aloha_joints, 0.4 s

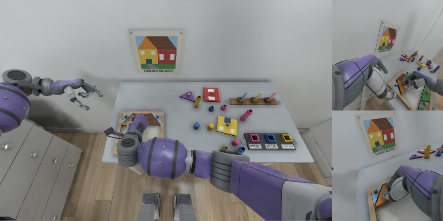R joints 37 0 -83 85 149 80 -37, 385 158 34, 45 52 -72, 76 -65 1, 1, tips 15 35 125, 16 59 126, 7 43 69, -10 41 62. L joints 37 49 -19 64 112 -81 -30, 424 298 136, -38 -66 -64, -87 50 0, 38, tips 15 -10 124, 15 -83 125, 6 -44 74, -10 -40 66. Torso joints 512. Base. Head 0 59. Camera 103 0 592, 52 0 -86, 0 -100 0
[0.648, 0.860, -0.324, 1.120, 1.955, -1.417, -0.519, 0.40, 0.015, -0.010, 0.124, 0.015, -0.083, 0.125, 0.006, -0.044, 0.074, -0.010, -0.040, 0.066, 0.651, 0.009, -1.442, 1.489, 2.594, 1.400, -0.652, 0.01, 0.015, 0.035, 0.125, 0.016, 0.059, 0.126, 0.007, 0.043, 0.069, -0.010, 0.041, 0.062, 0.512, 0.000, 0.000, 0.000, 0.001, 1.029]

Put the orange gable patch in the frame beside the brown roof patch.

[0.648, 0.861, -0.323, 1.121, 1.955, -1.416, -0.518, 0.40, 0.015, -0.010, 0.124, 0.015, -0.083, 0.125, 0.006, -0.044, 0.074, -0.010, -0.040, 0.066, 0.652, -0.014, -1.428, 1.439, 2.589, 1.368, -0.649, 0.00, 0.015, 0.039, 0.124, 0.016, 0.055, 0.125, 0.007, 0.043, 0.070, -0.010, 0.041, 0.062, 0.512, 0.000, 0.000, 0.000, 0.001, 1.028]
